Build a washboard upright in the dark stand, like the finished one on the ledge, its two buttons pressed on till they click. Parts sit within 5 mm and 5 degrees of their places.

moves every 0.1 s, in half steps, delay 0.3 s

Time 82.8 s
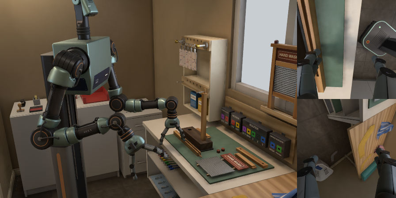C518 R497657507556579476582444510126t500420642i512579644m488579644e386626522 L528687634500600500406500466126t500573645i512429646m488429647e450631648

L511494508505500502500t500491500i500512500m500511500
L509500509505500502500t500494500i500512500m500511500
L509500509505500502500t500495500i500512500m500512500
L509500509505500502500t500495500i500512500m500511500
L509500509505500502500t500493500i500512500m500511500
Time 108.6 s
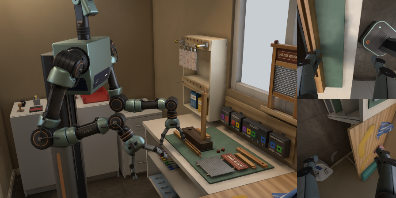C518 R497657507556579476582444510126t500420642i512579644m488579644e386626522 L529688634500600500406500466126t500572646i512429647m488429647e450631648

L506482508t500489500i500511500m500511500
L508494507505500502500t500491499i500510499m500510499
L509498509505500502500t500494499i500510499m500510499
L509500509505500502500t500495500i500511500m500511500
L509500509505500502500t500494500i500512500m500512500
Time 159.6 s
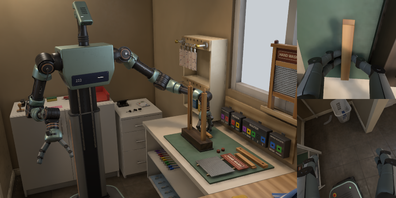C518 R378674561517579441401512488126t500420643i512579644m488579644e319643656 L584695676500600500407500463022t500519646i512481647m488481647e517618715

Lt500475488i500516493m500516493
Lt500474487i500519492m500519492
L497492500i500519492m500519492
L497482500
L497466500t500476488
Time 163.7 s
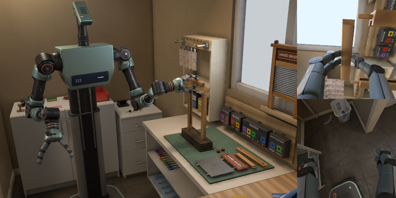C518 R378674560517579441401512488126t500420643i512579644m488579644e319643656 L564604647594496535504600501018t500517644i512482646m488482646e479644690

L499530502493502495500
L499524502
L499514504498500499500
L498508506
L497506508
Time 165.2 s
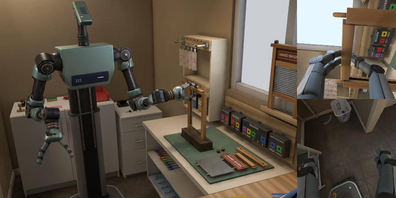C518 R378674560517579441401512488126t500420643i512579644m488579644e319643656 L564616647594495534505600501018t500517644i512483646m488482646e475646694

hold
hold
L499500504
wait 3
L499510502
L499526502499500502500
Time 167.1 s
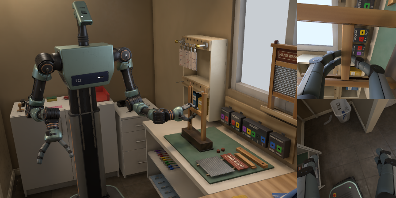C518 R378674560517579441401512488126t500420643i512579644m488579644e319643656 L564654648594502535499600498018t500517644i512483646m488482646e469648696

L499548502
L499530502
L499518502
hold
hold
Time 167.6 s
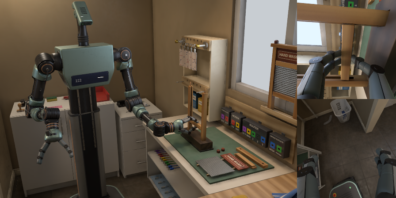C518 R378674560517579441401512488126t500420643i512579644m488579644e319643656 L564672648594505535496600498018t500517644i512483646m488482646e469647693

hold
R499498502499494504500 Lt500488495i500510496m500511496
R499498502498484510500 L499496502t500499500i500500501m500501500
R499498502493472520500 L497494500t500501500i500499500m500499500
R499498502489460529500 L494494501t500502500i500497500m500497500
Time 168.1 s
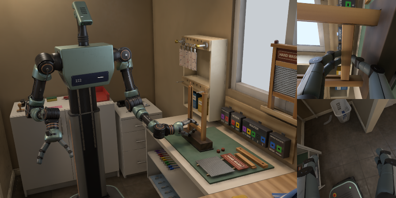C518 R378674560517579441402511487126t500420643i512579644m488579644e319643656 L564674648594505535496600498018t500518645i512483646m488482646e469647692

R500498503489452536500 L483496496
R500498503490450539500 L468496490
R499498502490448539500 L453492484
R497498500488448538500 L445488481496502502500t500504500i500496500m500496500
R497498500488448538500 L441490480489504512500t500512500i500488500m500488500
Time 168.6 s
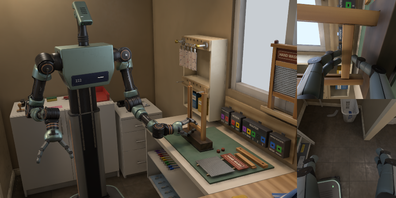C518 R378674561517579441413484453126t500420643i512579644m488579644e320643656 L561673646594505535495600498024t500521645i512480646m488480646e466648692

R499498502488448538500 L444496482482510522500t500512500
R500498503490446539500 L450504491470516535500t500509500
R500498503490448539500 L454510499460520543500
R500498503487446540500 L453510501455524549500
R500498503487446540500 L448510500455526549500m500499500
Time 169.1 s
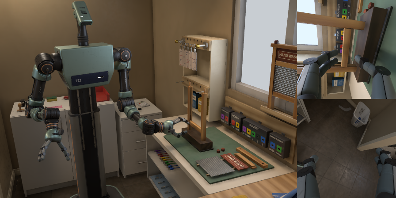C518 R378674560517579441454454424126t500420643i512579644m488579644e319643656 L547673642594523527480597486046t500532645i512469646m488469646e454649695

R500498503488446541500 L439506496457530548500
R500498503490448539500 L430502492458532549500
R500498503489450536500 L423496487461534548500
R499498502490454535500 L422492486465532546500
R499498502491458530500 L422490489470530542500
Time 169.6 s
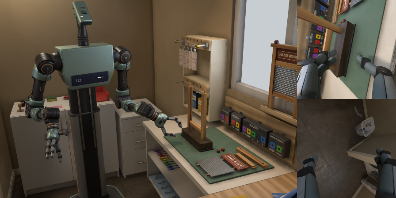C518 R378674561517579441512439422126t500420643i512579644m488579644e319643656 L531676640575564488436568463049t500533645i512468646m488467646e450649716

R500498500493466524500 L434490493477524535500
R502498501494478515500 L453494497487516525500
R500498500496488509500 L472496498493510517500
R499500502499494504500 L486498500
hold
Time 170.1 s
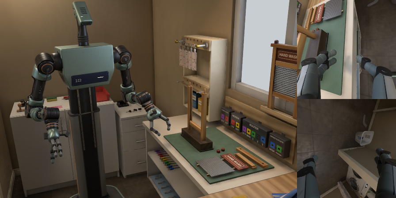C518 R378673561518579441551441437126t500420643i512579644m488579644e319643655 L513674636545578457411534469049t500533645i512467646m488467646e459643734

hold
hold
L502498501
hold
B500500501
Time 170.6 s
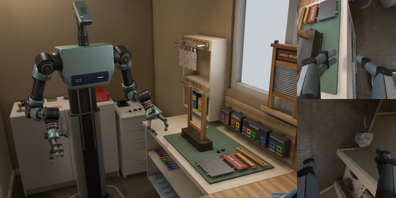C518 R378674561518579442553442438126t500420643i512579644m488579644e319643655 L511674636541579455409531471049t500533645i512467646m488467646e461643736

B500498505
B501496511
B502494518
B502493525
B503491531
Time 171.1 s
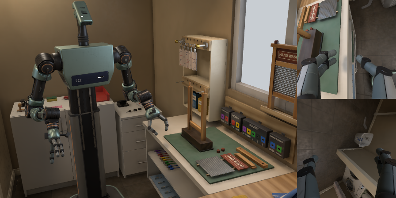C518 R380674560519579442554442439126t500420643i512579644m488579644e319643654 L512674637542579456410531469049t500533645i512467646m488467646e460643736

B503489537
B504487543
B504485549
B505484554
B506482559
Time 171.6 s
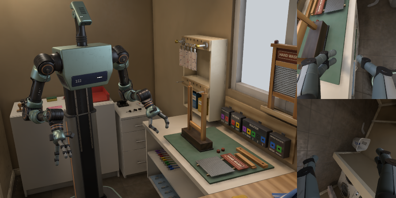C518 R391674556525579444561442446126t500420643i512579644m488579644e320643642 L514674648547579461414531459049t500533645i512467646m488467646e450643740

B506481563
B506479568
B507479573
B508478574
B508477579
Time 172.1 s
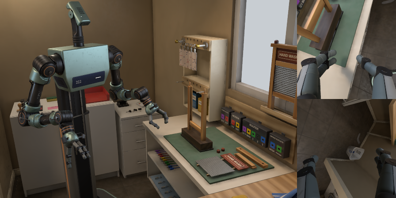C518 R414674551537579451571442460126t500420643i512579644m488579644e326643619 L513674667554579472425531441049t500533645i512467646m488467646e431643744

B508476581
B508475585
B509474587
B509474586
B509474589
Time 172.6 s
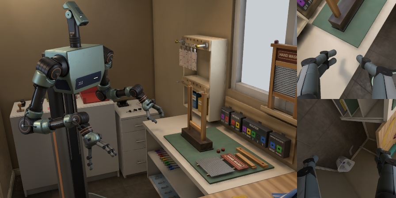C518 R445674552549579464580442482126t500420643i512579644m488579644e341643593 L507674693560579489445531422049t500533645i512467646m488467646e407643742

B509473590
B509474589
B509473590
B509474587
B509474587
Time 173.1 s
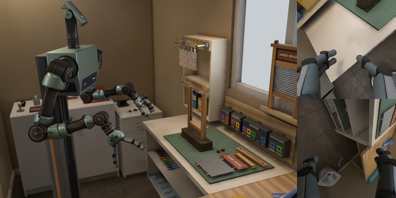C518 R477674564558579481581442508126t500420643i512579644m488579644e365643569 L491674717561579508472531409049t500533645i512467646m488467646e381643732

B509475586
B508476583
B508476580
B508477577
B507478575
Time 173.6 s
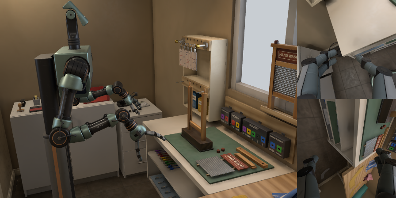C518 R503674585561579500575442533126t500420643i512579644m488579644e395643556 L470674734555579526502531405049t500533645i512467646m488467646e360643715

B506480569
B506480566
B506481561
B506483557
B505485551
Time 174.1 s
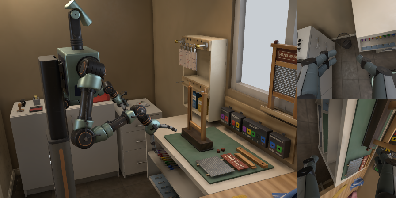C518 R519674608559579516564442551126t500420643i512579644m488579644e422643551 L448674743546579540526531409049t500533645i512467646m488467646e347643696

B504486546
B503488539
B503490535
B502492528
B502493522
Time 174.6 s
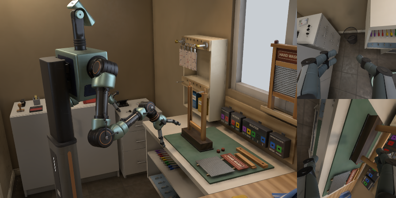C518 R526674626555579526553442562126t500420643i512579644m488579644e442643553 L432674746538579548542531415049t500533645i512467646m488467646e341643681

B501495515
B501497508
hold
hold
hold
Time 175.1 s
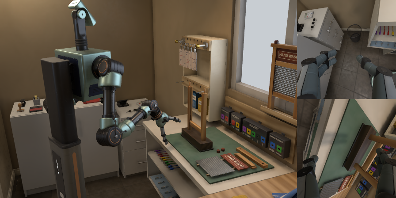C518 R528674633553579530549442566126t500420643i512579644m488579644e449643554 L426674746535579550548531418049t500533645i512467646m488467646e339643675

R503510489497500506500
R510526475492502512500
R521544449486502521500
R529558422480504532500
R538556401476506536500
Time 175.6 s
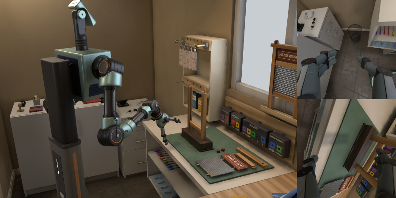C518 R529676631550582528551446567126t500420643i512579644m488579644e453641552 L425674747535579550548531418049t500533645i512467646m488467646e340643675

R547548388474508540500
R554528387475512538500
R564510386478516539500
R575490398484522533500
R588476404490526528500
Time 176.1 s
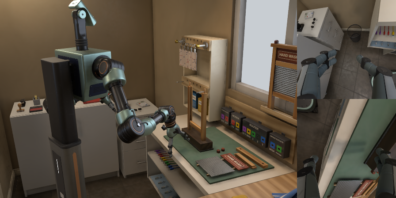C518 R539690605523597507568479571126t500420643i512579644m488579644e482623536 L426674746535579550548531418049t500533645i512467646m488467646e339643675

R595466417496528517500
R602462424501532510500
R595464435504532504500
R588470442504532502500
R566484457503526500500
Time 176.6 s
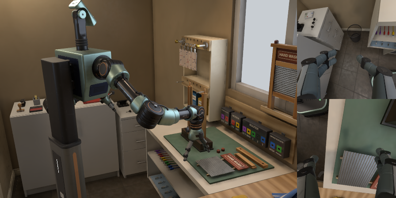C518 R563684581502600498585500553126t500420643i512579644m488579644e500608535 L426674746535579550548531418049t500533645i512467646m488467646e339643675

R541498471501520499500
R518510484
R503514494499504499500
R497512500
R497506500
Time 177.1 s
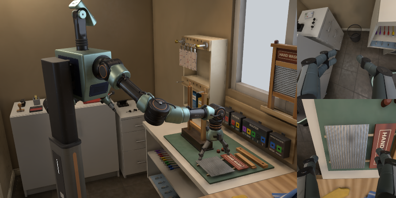C518 R578682571500600500594500535126t500420643i512579644m488579644e505609541 L426674746535579550548531418049t500533645i512467646m488467646e339643675

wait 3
R497498500
hold
R497498503
R496496504
hold
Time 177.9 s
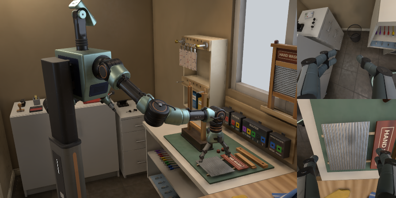C518 R578684571500600500594500534126t500420643i512579644m488579644e505611543 L426674746535579550548531418049t500533645i512467646m488467646e339643675

hold
hold
R499504499
R497512500
R497522500
R497530500
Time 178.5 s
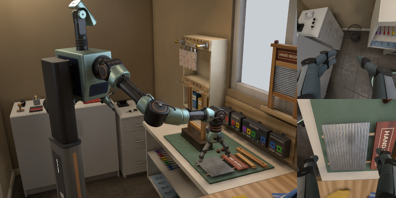C518 R578684571500600500594500534126t500420643i512579644m488579644e505611543 L426674746535579550548531418049t500533645i512467646m488467646e339643675

R497532500
R497532500
R497526500
R497520500
R493510498
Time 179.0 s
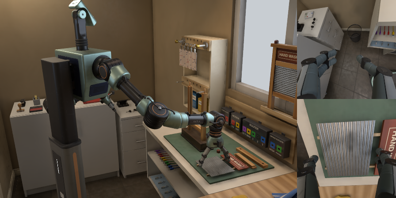C518 R578692571500600500594500534126t500420643i512579644m488579644e504616547 L426674746535579550548531418049t500533645i512467646m488467646e339643675

R487502498
R482498495
R482496495
hold
hold
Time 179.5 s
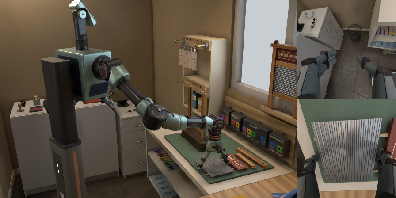C518 R576695571500600500594500534126t500420643i512579644m488579644e503617546 L426674746535579550548531418049t500533645i512467646m488467646e339643675

R501498501
R504498502501500499500
hold
R500496500
hold
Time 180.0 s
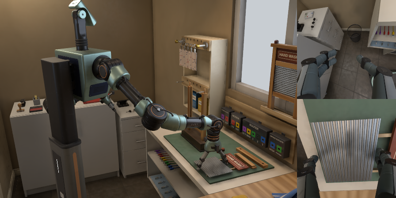C518 R576695570500600500594500534126t500420643i512579644m488579644e502616545 L426674746535579550548531418049t500533645i512467646m488467646e340643675

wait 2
Rt500505503i500496503m500493503
hold
Ri500495502
Rt500498499i500493501m500496501
Ri500493501m500501500
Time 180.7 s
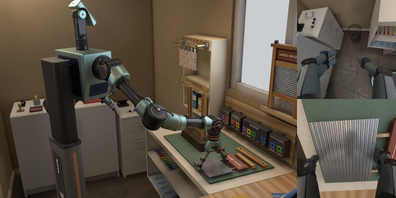C518 R576695570501600500594499534126t500423644i512577645m488575646e503616545 L426674746535579550548531418049t500533645i512467646m488467646e340643675

Rt500505502i500497502m500495502
Rt500519506i500491504m500486504
Rt500531508i500482506m500477506
R497492500t500532507i500478505m500476505
R497486500t500533508i500476505m500474505
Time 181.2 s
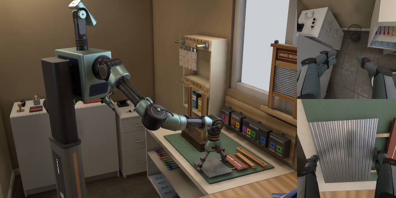C518 R576695570501600500594499534126t500423644i512573647m488572647e503616545 L426674746535579550548531418049t500533645i512467646m488467646e340643675

R497470500t500533507
R500450500
R508428506499496496500m500475504
R521420514500492492500t500515500i500487500m500487500
R540410523498486486500t500508499i500491499m500492499
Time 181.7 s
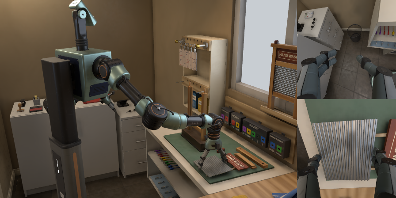C518 R576689571501600500594499534092t500447651i512556651m488555651e503613542 L426674746535579550548531418049t500533645i512467646m488467646e339643675

R556404533497482481500t500477494i500514495m500514495
R541436525498488486500t500479494i500514496m500513496
R515472511t500488494i500510496m500510496
Rt500504497i500502498m500501498
Rt500510499i500499499m500498499
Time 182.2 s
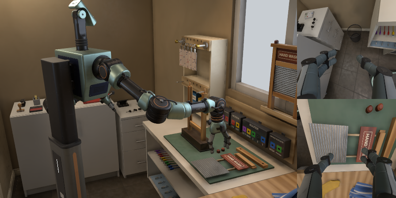C518 R586669576512599499589490544092t500444649i512554649m488552649e508606542 L426674746535579550548531418049t500533645i512467646m488467646e340643675

Rt500509500i500497500m500496500
Rt500503500i500496500m500495500
Rt500499500i500496500m500495500
Rt500498500i500496500m500495500
R497496500t500500499i500496500m500495500
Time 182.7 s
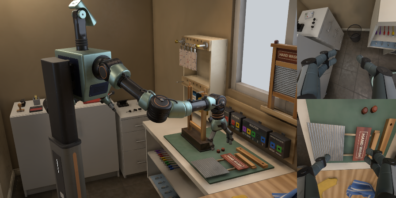C518 R586669576512599499589489544084t500452646i512554647m488551647e508605541 L426674746535579550548531418049t500533645i512467646m488467646e339643675

Rt500502500i500496500m500495500
Rt500503500i500496500m500495500
Rt500503500i500496500m500495500
Rt500503500i500496500m500495500
Ri500496500m500495500
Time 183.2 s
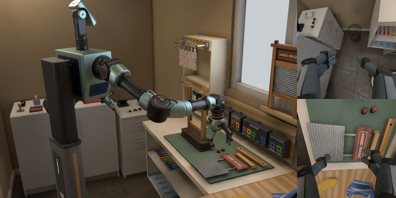C518 R586669576512599499589489544078t500452645i512549647m488544647e508605541 L426674746535579550548531418049t500533645i512467646m488467646e339643675

Rt500503500i500495500m500495500
Rt500503500i500495500m500495500
Rt500505500i500495500m500495500
Rt500505500i500495500m500495500
Rt500505500i500495500m500495500
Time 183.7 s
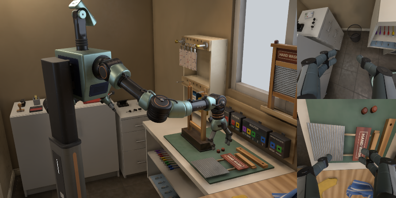C518 R587669576512599499589489544067t500456645i512543647m488537647e508605541 L426674746535579550548531418049t500533645i512467646m488467646e339643675

Rt500505500i500495500m500495500
Rt500505500i500495500m500495500
Rt500505500i500495500m500495500
Rt500505500i500495500m500495500
Rt500505500i500495500m500495500
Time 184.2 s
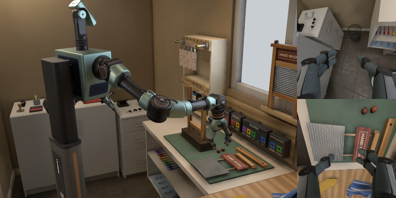C518 R587669576512599499589489544053t500463645i512536647m488530647e508605541 L426674746535579550548531418049t500533645i512467646m488467646e339643675

Rt500505500i500495500m500495500
Rt500505500i500494500m500495500
Rt500505500i500494500m500495500
Rt500505500i500494500m500495500
Rt500505500i500494500m500495500
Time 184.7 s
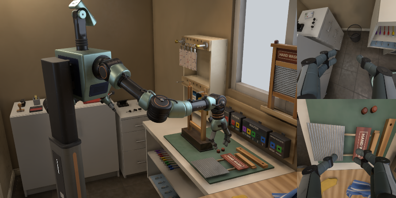C518 R587669576512599499589489544039t500470645i512529647m488523647e508605541 L426674746535579550548531418049t500533645i512467646m488467646e339643675

Rt500505500i500494500m500495500
Rt500505500i500494500m500495500
Rt500505500i500494500m500495500
Rt500505500i500494500m500495500
Rt500505500i500494500m500495500
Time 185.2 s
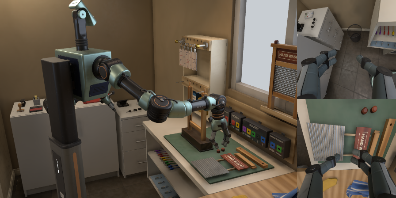C518 R587669576512599499589489544024t500478645i512520647m488516647e508605541 L426674746535579550548531418049t500533645i512467646m488467646e339643675

Rt500505500i500494500m500495500
Rt500505500i500494500m500495500
Rt500505500i500494500m500495500
Rt500505500i500494500m500495500
Rt500505500i500494500
